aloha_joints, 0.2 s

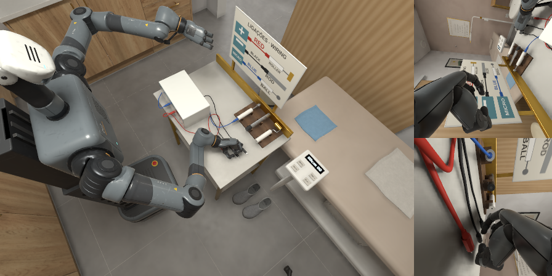R joints 45 45 -86 91 -6 -88 71, 592 -255 814, 15 -74 -65, 98 3 19, 10, tips 17 28 108, 26 65 109, 6 44 74, -13 41 66. L joints 45 79 -43 115 66 -27 -29, 675 215 1118, 74 7 -67, -27 94 -20, 14, tips 18 -25 107, 26 -67 109, 6 -43 75, -13 -40 67. Torso joints 680. Base. Camera 293 -487 1827, 19 35 -92, 88 -47 0
[0.793, 1.379, -0.756, 2.005, 1.154, -0.475, -0.499, 0.14, 0.018, -0.025, 0.107, 0.026, -0.067, 0.109, 0.006, -0.043, 0.075, -0.013, -0.040, 0.067, 0.785, 0.789, -1.507, 1.583, -0.109, -1.536, 1.236, 0.11, 0.017, 0.028, 0.108, 0.026, 0.065, 0.109, 0.006, 0.044, 0.074, -0.013, 0.041, 0.066, 0.680, 0.000, 0.000, 0.000]

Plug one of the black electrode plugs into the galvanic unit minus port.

[0.794, 1.378, -0.757, 2.005, 1.154, -0.475, -0.499, 0.15, 0.018, -0.025, 0.107, 0.026, -0.067, 0.109, 0.006, -0.044, 0.075, -0.013, -0.040, 0.066, 0.776, 0.774, -1.513, 1.554, -0.118, -1.521, 1.247, 0.10, 0.017, 0.028, 0.108, 0.025, 0.065, 0.109, 0.006, 0.044, 0.074, -0.013, 0.040, 0.066, 0.680, 0.000, 0.000, 0.000]
